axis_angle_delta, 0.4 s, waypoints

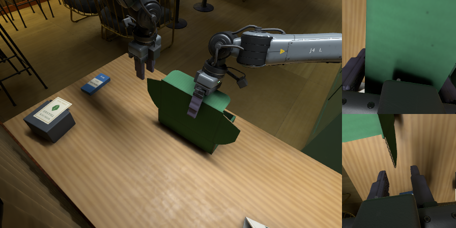R 357 -167 234, -3 -8 -100, 100 -4 -3, 38. L 337 42 176, 33 -2 -94, -94 3 -33, 94. Base. Camera 775 205 678, -55 -34 -77, -57 82 5

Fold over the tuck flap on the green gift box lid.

right position: 0.0 0.0 0.0
left position: 0.8 5.4 3.9; rotation: 0.08 1.00 -0.01 7.2
base: 0.0 0.0 0.0
